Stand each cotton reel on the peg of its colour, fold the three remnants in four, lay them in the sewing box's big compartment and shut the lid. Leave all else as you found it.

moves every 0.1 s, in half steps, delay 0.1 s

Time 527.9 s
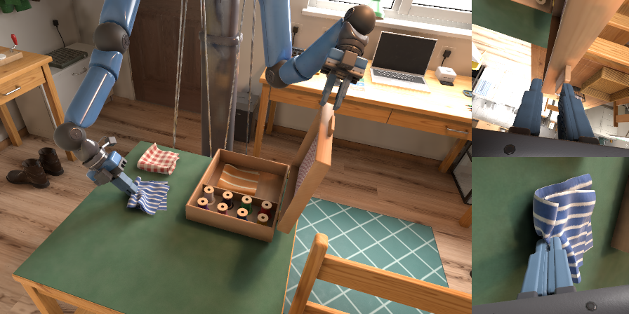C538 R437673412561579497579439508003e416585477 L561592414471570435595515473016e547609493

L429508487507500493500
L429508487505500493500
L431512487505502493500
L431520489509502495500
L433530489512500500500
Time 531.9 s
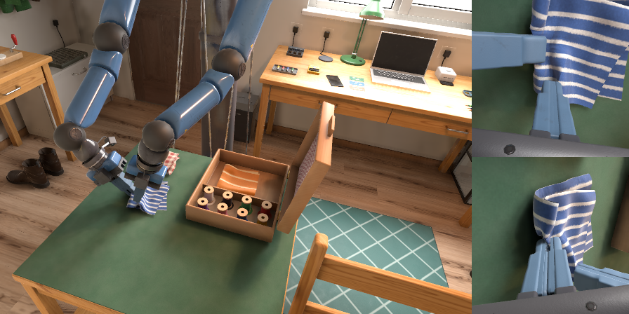C538 R436673412561579497579439508003e417585477 L442669401468595500594532491000e504594464

L502518496
L503518494
L503520494500500498500
L503520494
L504518497
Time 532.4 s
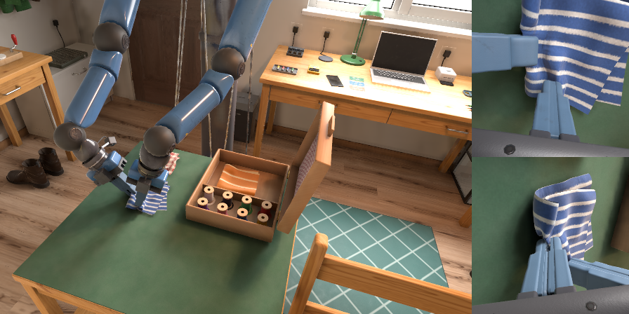C538 R437673412561579497579439508003e417585477 L443672401468595500595532491000e504593463

L507516495
L511512495
L513508494
L515508496
L515506496
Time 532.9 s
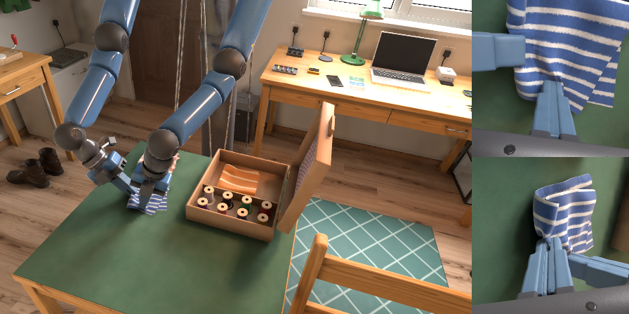C538 R436673412561579497579439508003e417585477 L445674401468595500595531491000e504593463

L511506495
L507506495
L505506495
hold
L501506496
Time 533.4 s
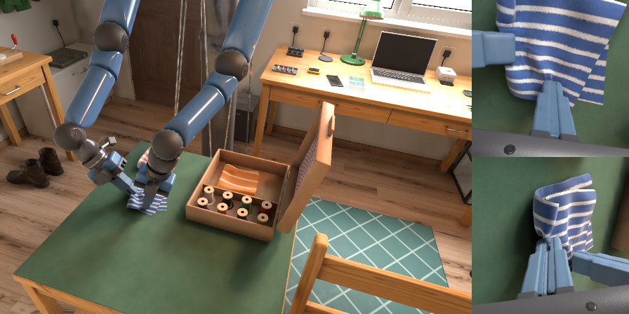C538 R436673412561579497579439508003e417585477 L448674401468595500595531491000e506594464

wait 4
L499506496
hold
hold
hold
L504506497
L509506495
L511506495
L513504496
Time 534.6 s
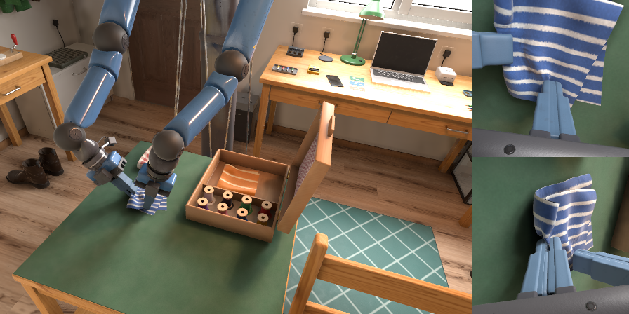C538 R436673412561579497579439508003e417585477 L448675401469595500595531491000e507595464

L515506496
L515506496500502502500
L513506496
L515506496
L515506496
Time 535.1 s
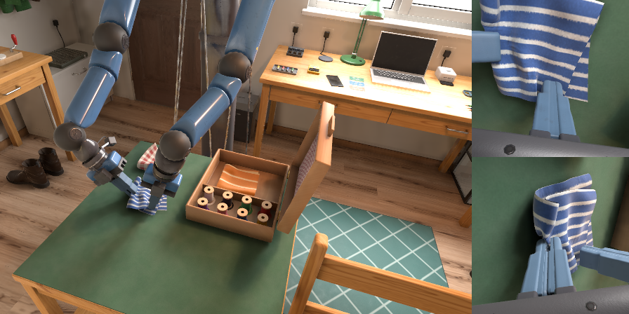C538 R436673412561579497579439508003e417585477 L452675401468595500594532491000e509597466

L514506498
L514506498
L514506498
L512506498
L508506497
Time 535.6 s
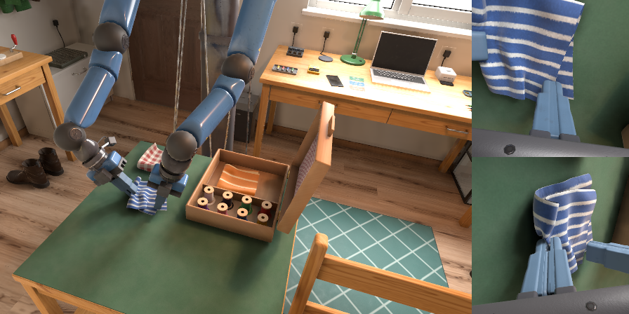C538 R436673412561579497579439508003e417585477 L456675401468595500594532491000e512598467

hold
hold
hold
L498504498
L496502499
L494502501
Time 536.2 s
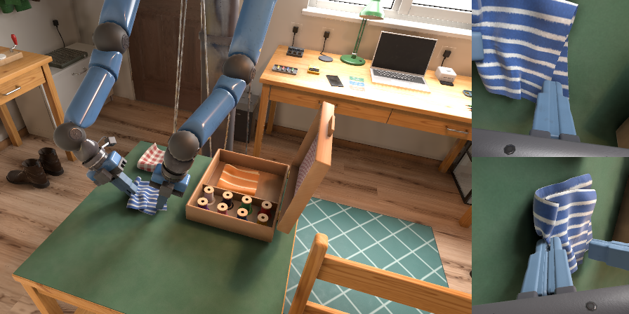C538 R436673412561579497579439508003e417585477 L457675402468595500594532491000e512599468

L490502503502500498500
L489502505
L487502504
L487506504
L490506503
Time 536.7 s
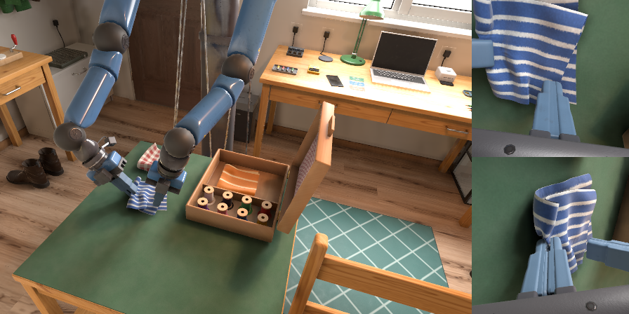C538 R436673412561579497579439508003e417585477 L454674404469595500595531491000e511599469

L492508503
L494510501
L496512499
L498512498
hold
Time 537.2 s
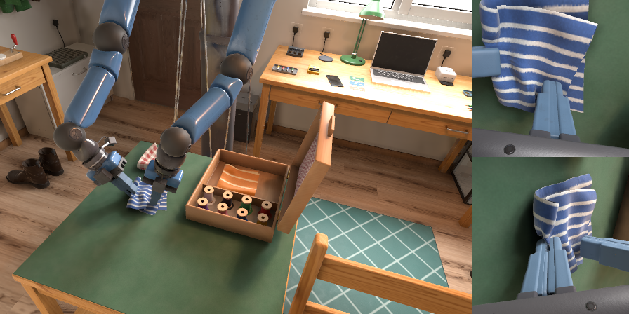C538 R436673412561579497579439508003e417585477 L452675405468595500594531491000e510599469

hold
hold
L501506496500498500500
L502506498500496500500
L504504501500494500500
L506504503500492500500
